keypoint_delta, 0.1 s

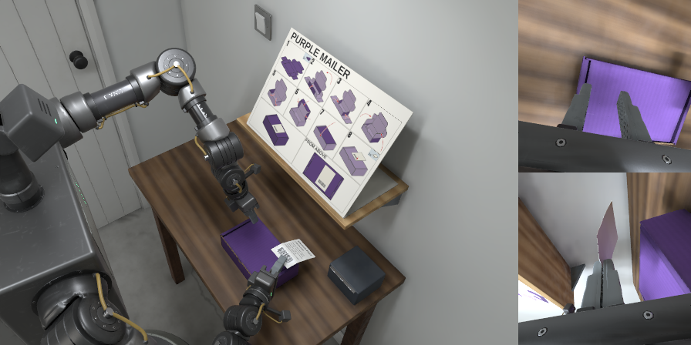R 63 1080 642, 50 11 86, -9 99 -7, 0. L -26 1086 803, 28 96 3, 56 -14 -81, 34. Base. Camera 1212, 0 74 67, 100 0 0

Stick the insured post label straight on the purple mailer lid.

R439507518502501500503492501 L529500466502501516502496517
